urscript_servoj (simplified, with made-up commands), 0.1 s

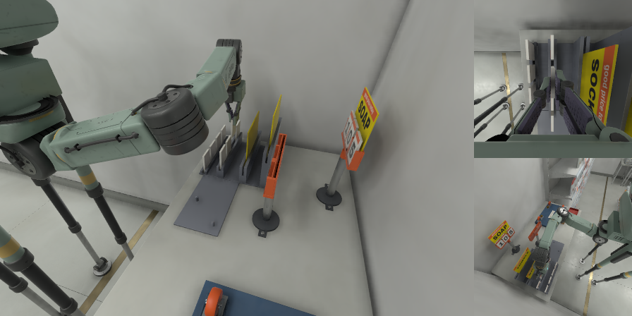R joints 3 108 -82 97 -73 83 8, 565 430 168, 1 21 -98, 100 -3 0, 6. Torso joints 618. Base. Camera 760 -304 562, -19 77 -61, 97 25 2
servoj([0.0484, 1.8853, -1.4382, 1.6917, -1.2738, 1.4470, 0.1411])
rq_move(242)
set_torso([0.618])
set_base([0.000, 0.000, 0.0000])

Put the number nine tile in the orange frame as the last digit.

servoj([0.0832, 1.9376, -1.3668, 1.6498, -1.2060, 1.5213, 0.0969])
rq_move(255)
